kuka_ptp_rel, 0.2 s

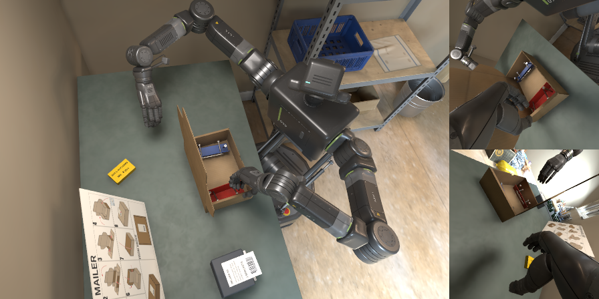R joints -19 109 35 92 138 -67 -85, 501 -386 934, 30 -4 -95, 9 100 -2, 82, tips 15 -2 124, 21 95 125, 4 95 125, -12 95 122, -28 96 106. L joints 121 44 -85 114 117 -66 -47, 438 69 965, 36 -1 -93, 34 93 12, 18, tips 15 -30 124, 21 -63 125, 4 -63 126, -12 -64 122, -27 -66 109. Torso joints 152. Base. Camera 795 246 1960, -36 -30 -88, -75 65 9

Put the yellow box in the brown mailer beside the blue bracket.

R: PTP_REL {A1 -9.28, A2 6.44, A3 4.17, A4 -7.79, A5 6.48, A6 2.61, A7 -8.52}
